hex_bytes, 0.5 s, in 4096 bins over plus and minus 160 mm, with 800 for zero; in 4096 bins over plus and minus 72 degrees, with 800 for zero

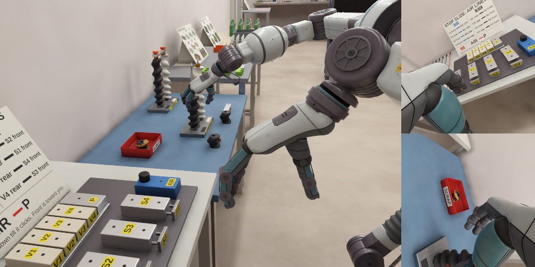R -29 486 1456, -16 86 49, -95 0 -31, 71, tips 22 12 153, 34 104 154, 9 104 154. L 109 335 504, 0 100 0, 100 0 0, 119, tips 22 14 152, 30 -130 154, 6 -130 154. Base. Camera 664, -1 40 92, 100 4 0

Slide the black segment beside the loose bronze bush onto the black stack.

D5C738822800809800666800800800800800800800800800800800800800800800000800800800800800800800800800800800800
